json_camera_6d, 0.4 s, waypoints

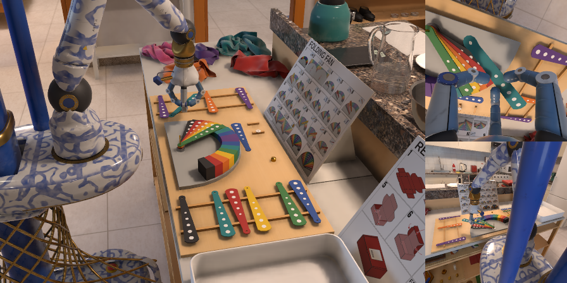R -86 -110 1486, 0 83 55, 3 -55 83, 25, tips 0 -21 132, 21 10 132, -16 8 132. Base. Camera 1573, -2 -85 -52
{"arm": {"position": [-0.086, -0.110, 1.486], "rotation": [-1.000, -0.016, 0.024, 0.029, -0.550, 0.835], "gripper": 0.025, "thumb": [0.000, -0.021, 0.132], "index": [0.021, 0.010, 0.132], "middle": [-0.016, 0.008, 0.132]}, "base": [0.000, 0.000, 0.000]}

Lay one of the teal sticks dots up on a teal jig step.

{"arm": {"position": [-0.056, -0.054, 1.407], "rotation": [-0.892, -0.266, 0.367, 0.452, -0.495, 0.742], "gripper": 0.010, "thumb": [0.000, -0.019, 0.131], "index": [0.015, 0.008, 0.130], "middle": [-0.013, 0.008, 0.130]}, "base": [0.000, 0.000, 0.000]}
